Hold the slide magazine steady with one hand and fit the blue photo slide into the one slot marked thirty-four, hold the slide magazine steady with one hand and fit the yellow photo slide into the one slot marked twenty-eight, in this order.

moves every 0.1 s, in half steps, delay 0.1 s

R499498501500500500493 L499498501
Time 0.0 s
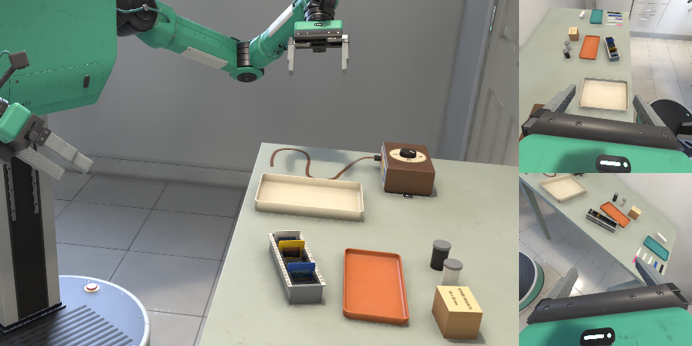C523 R435602477574564520556457429106e320619486 L538594618497565424402511514110e496614720

R513498505501502501500 L494502487
R538500512504506504488 L487506465499496501497
R567500517505510506500 L483514445496494501500
R588502522507514510489 L481520431494494503500
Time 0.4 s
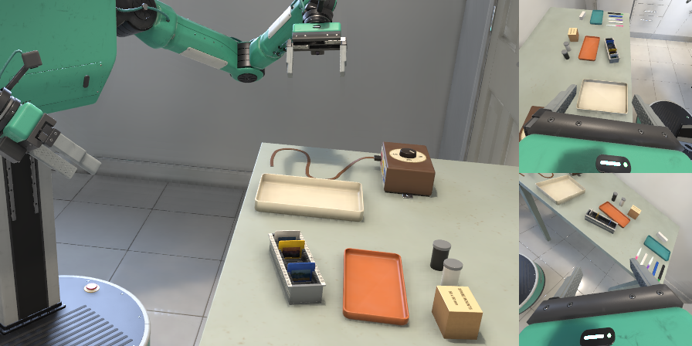C523 R443602479573565519554461426091e328619484 L536596611498564423401511512107e497614717

R598504524508514512500 L477524421494492503500
R599506526508516512488 L474526418494490503497
R598510527507516510500 L473530417494492503500e510538442
R598512527507516510488 L474532418494492503500e507542437
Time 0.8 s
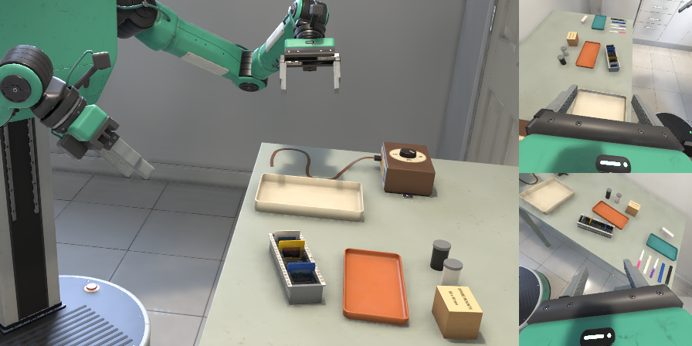C523 R464604484569571515549470418068e349617484 L531602594501561421401509506104e500620708

R599516526508516512500 L477536418494492503500e504542436
R598520524509516510489 L477538418494492503496
R596522526508516509500e599492529 L477540418494492503500
R594526526507516510488e596490534 L478542423494490503500
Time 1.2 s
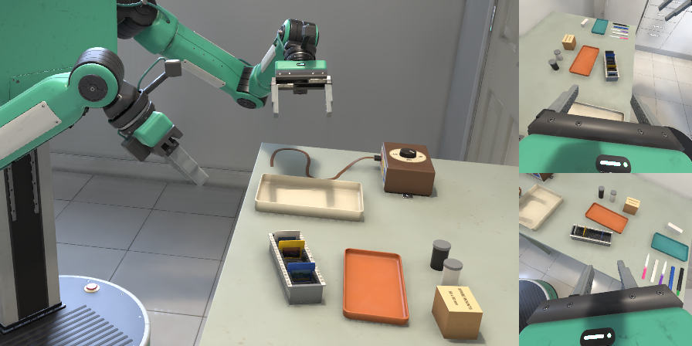C523 R488609490564576512541480411035e370614488 L526612574505558419400506499100e500628695

R594530526508516512500e593486537 L478548425494490503500
R595534524508516512489e590482540 L481550425494492503497
R592540524507516510500e586482544 L482552427494492503500
R588544522507516510492e583482549 L484556428494492503500
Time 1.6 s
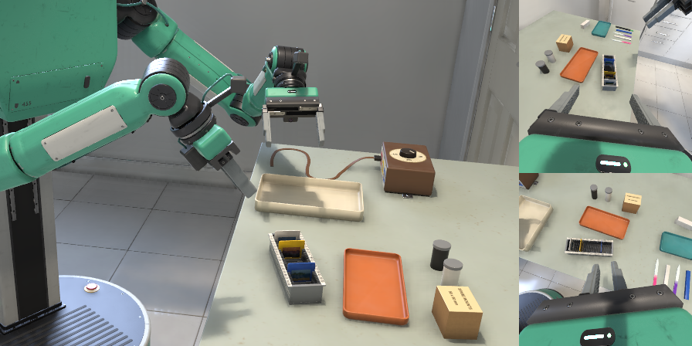C523 R506616495559580510533487406022e389611496 L523622560508556417400504493097e497637683

R582552522508516509500 L485558436494492503500
R578562521508516509500 L489562440496492504500
R566570516507516510500 L490560447496492504500
R552574512507514510500 L492558453496492501500
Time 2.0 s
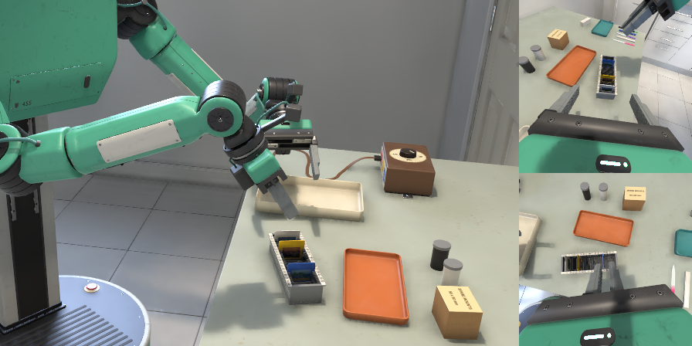C523 R522629499553584508523495403014e404607507 L521635547511553416401501488097e491645674

R532570509507512507500 L496550466497494500500
R514558503505510506500 L497542476499494501500
R503540500 L498528486499496501500
R497520500 L498514491
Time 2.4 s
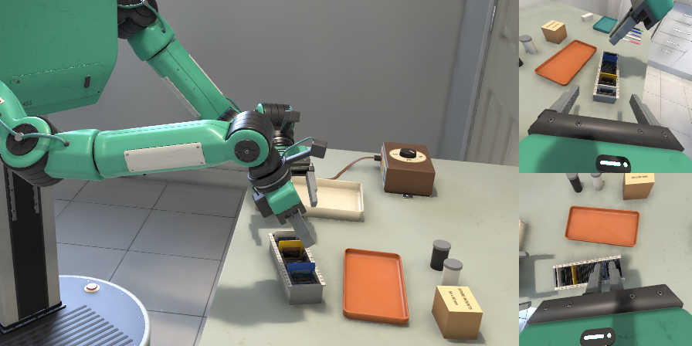C523 R527642500549587508517500401014e410607513 L520645541514552416401500483097e487650670

R496508501 L499504499
L497500500
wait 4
R497496500 L496496501
R494494500 L494496500
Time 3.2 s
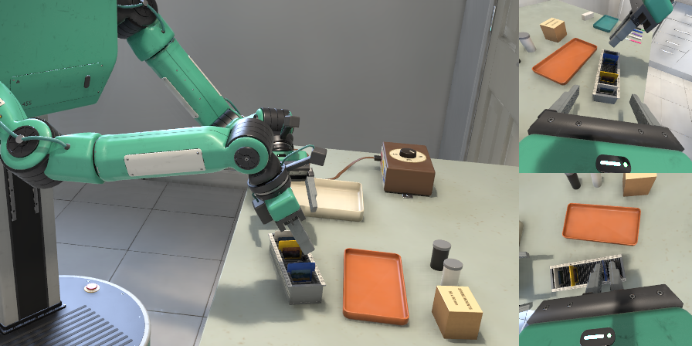C523 R527642500549587508517500401014e409608513 L520645541514552416401500483097e486650670

hold
hold
hold
R496506504 L496520490499500499493
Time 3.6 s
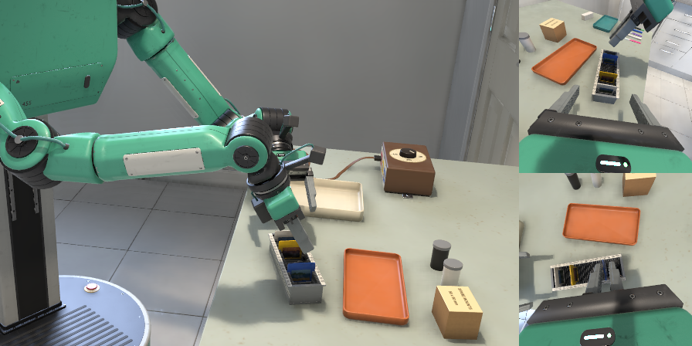C523 R527642500549587508517500401014e409608513 L520645541514552416401500483097e486650670

R493514507 L495542477499500499487
R490518507 L496552469
R490518507 L499546469
R491516505501500501500 L499536469
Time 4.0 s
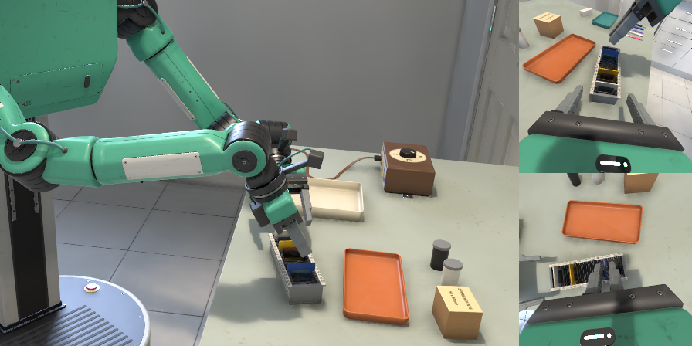C523 R526646502550586508517500401014e407611513 L520655535514551415401500484084e483653666

R493512504 L501522472
R494504503 L502508482
hold
L497498500
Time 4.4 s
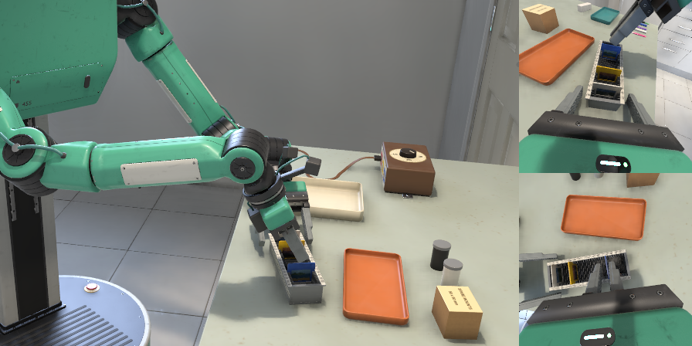C523 R525648502549587509517500401014e407612513 L520659531514551415401500483084e483653663

L496498501500500500460
L497498500500500500460
L499498501500500500460
L499498501500500500490
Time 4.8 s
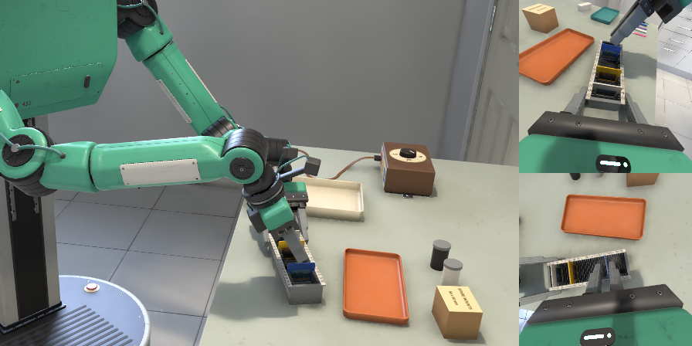C523 R525648502549587509517500401014e407612513 L520659531514551415401500484066e482653663

L499498501500500500490
L497498500500500500490
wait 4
R499512501499498499500
R500524500
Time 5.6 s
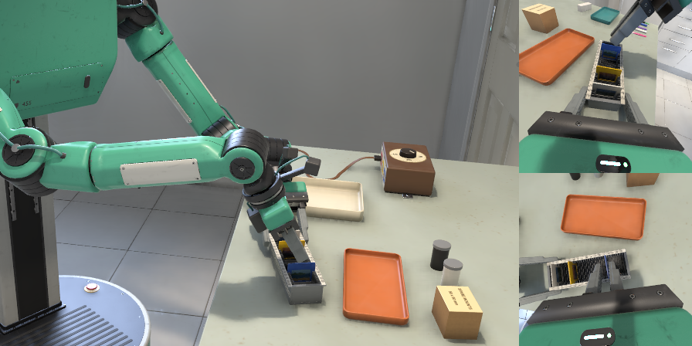C523 R525650502549587509517500402014e407612513 L520659531514551415401500483066e482653663

R500528500
R499522501
R497512503
hold
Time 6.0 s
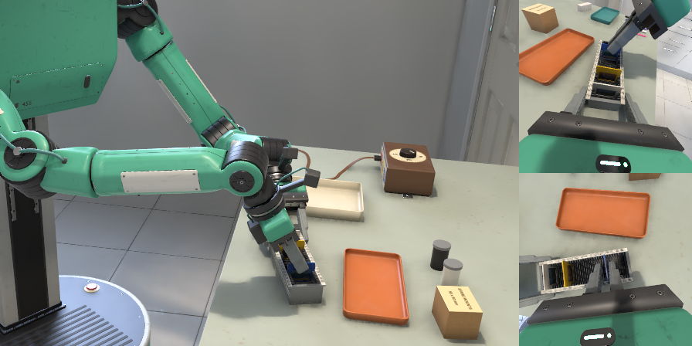C523 R526654502549587509518500402014e407614514 L520659531514551415401500484066e482653663

hold
R497498500501500499486
hold
hold
hold
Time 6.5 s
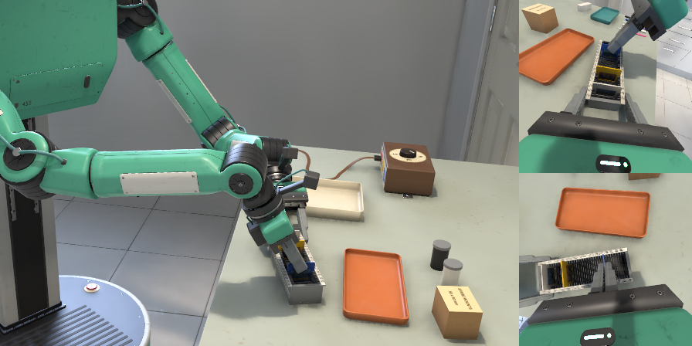C523 R526654502550586509518500402001e407614514 L520659531514551415401500484066e482653663

hold
hold
R499484501
R497468500499500501500e508490503
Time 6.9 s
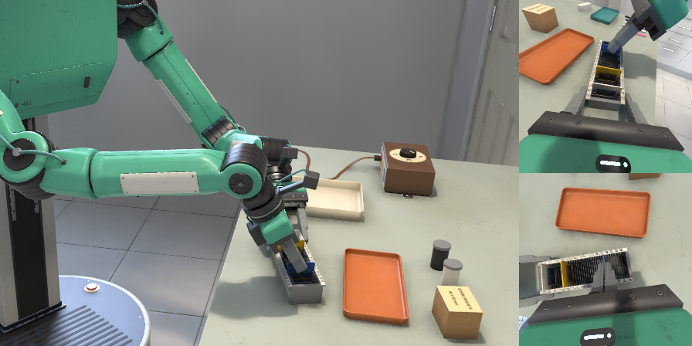C523 R526653502549586509517500402001e407614514 L520659531514551415401500484066e482653663

R496452501
R496450501
R497456497
R501468489
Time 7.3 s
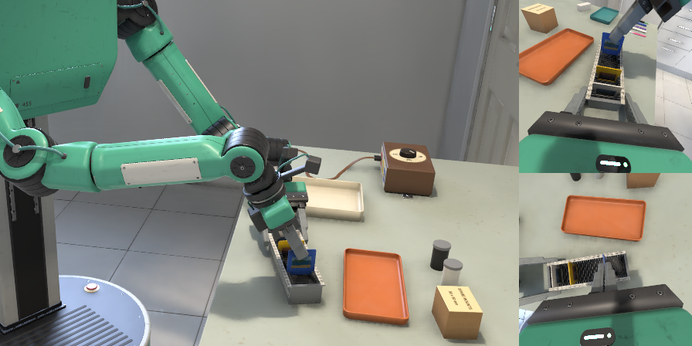C523 R526644502549587508517499402001e408611513 L520659531514551415401500484066e483653663

R501484472
R503494459
R503500468
R501504486
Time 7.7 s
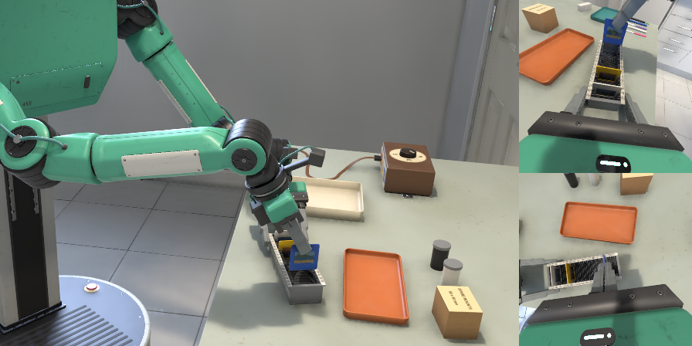C523 R527642495549587509518500402001e410606512 L520659531514551415401500484066e483653663

R499504499
R497502500
R496502501
R496502501
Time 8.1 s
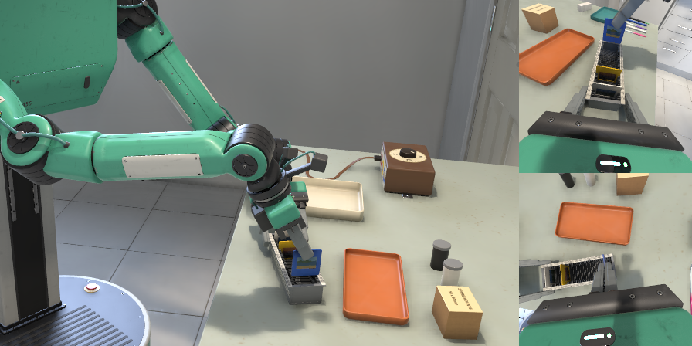C523 R527643495549587508518500402001e410606513 L520659531514551415401500484066e483653663

hold
hold
hold
hold
